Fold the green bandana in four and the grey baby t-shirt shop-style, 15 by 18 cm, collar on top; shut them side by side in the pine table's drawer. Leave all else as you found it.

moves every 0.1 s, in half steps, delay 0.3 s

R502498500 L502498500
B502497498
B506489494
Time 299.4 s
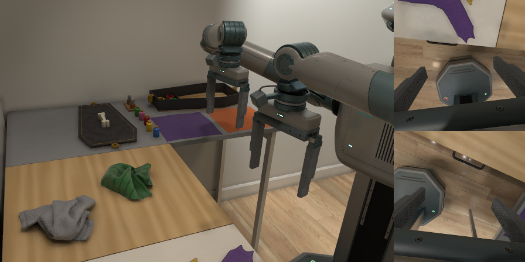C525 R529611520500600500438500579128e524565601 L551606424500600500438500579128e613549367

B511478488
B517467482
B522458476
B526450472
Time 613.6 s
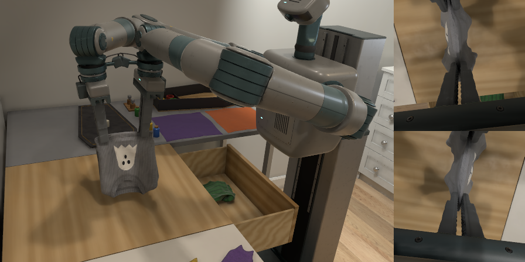C525 R444612475508600504540500409008e463552554 L469612486492600496459500591006e526546420

hold
hold
hold
B499500500
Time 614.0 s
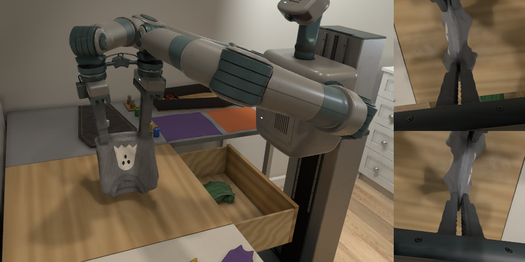C525 R444612475508600504540500409008e463552554 L469612486492600496459500591006e526546420

B493500500
B483500500
B471500500
B460500499
B451500499
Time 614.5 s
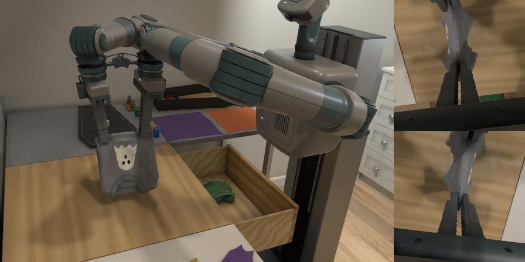C525 R444612475508600504540500409008e465552555 L470612486492600496459500591006e528546421

B444500499
B438500500
B433500500
B430500499
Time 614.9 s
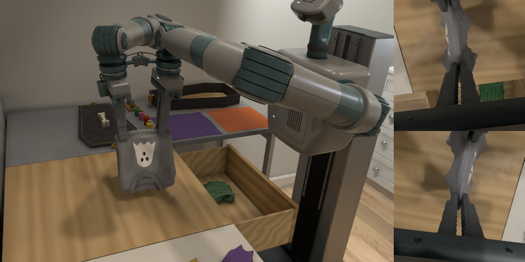C525 R464612484508600504540500408008e482551563 L489611495492600496460500591006e545545429

B429500499
B430500499
B433500500
B438500499
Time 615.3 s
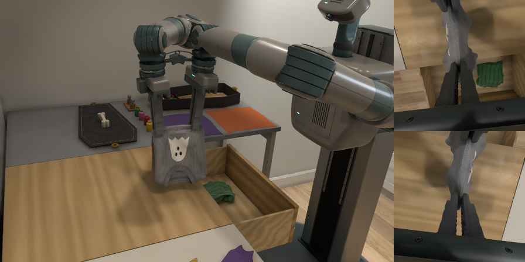C525 R486612494508600504540500408008e508552575 L512612505492600496460500592006e571545441

B444500499
B452500499
B461500500
R500500500 B471500500
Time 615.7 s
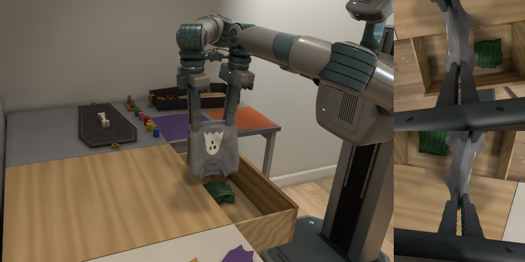C525 R513612506508600504540500408008e532552585 L539612517492600496460500592006e595546452

B482500500
hold
hold
hold
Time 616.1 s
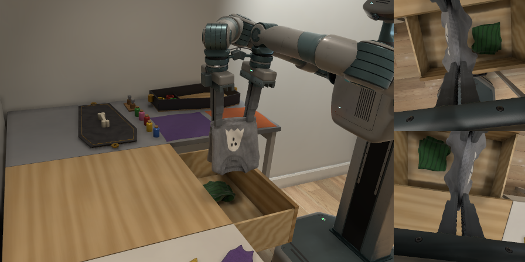C525 R525612512508600504540500408008e544552590 L550612522491600496460500592006e606546457

hold
hold
hold
hold
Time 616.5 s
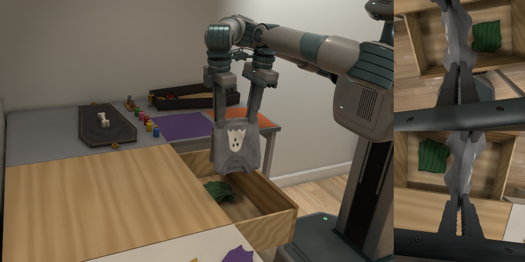C525 R524613511508600504540500408008e544552590 L550612522492600496460500592006e606546457

hold
hold
hold
hold
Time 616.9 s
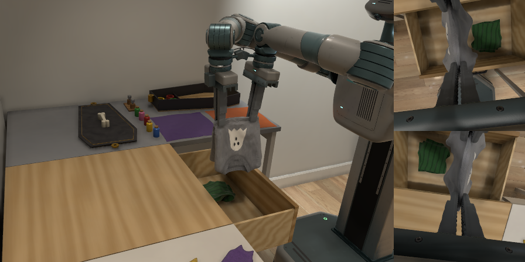C525 R525612512508600504540500408008e544552591 L551612523492600496460500592006e607546457

hold
hold
hold
R506502496 L504502493
R509506486499500502500 L509506486499500502500
